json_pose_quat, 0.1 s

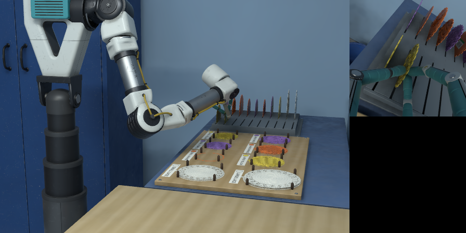R 453 -512 859, 80 -1 -60, -1 -100 0, 3, tips 0 -10 200, 4 3 200, -7 4 200. Base. Camera -1578 -878 1300, 94 27 -22, 28 -96 0
{"arm": {"position": [0.453, -0.512, 0.859], "rotation": [0.001, 0.896, -0.004, 0.445], "gripper": 0.003, "thumb": [0.000, -0.010, 0.200], "index": [0.004, 0.003, 0.200], "middle": [-0.007, 0.004, 0.200]}, "base": [0.000, 0.000, 0.000]}

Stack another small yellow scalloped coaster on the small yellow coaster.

{"arm": {"position": [0.451, -0.512, 0.862], "gripper": 0.000, "thumb": [0.000, 0.002, 0.195], "index": [-0.005, -0.004, 0.195], "middle": [0.005, -0.003, 0.194]}}
